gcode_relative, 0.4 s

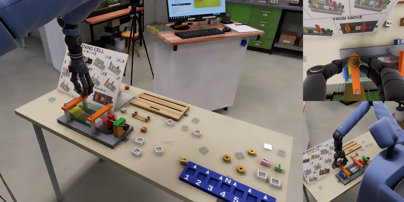R 632 -73 138, -1 -3 -100, -19 -98 3, 33, tips 0 -28 177, 15 27 178, -15 27 178. Base. Camera -103 -865 727, 75 40 -53, 48 -88 2

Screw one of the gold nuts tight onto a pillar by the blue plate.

G91 G1 X-2.2 Y0.8 Z0.1 A-0.1 B-0.1 C42.2 S32.1
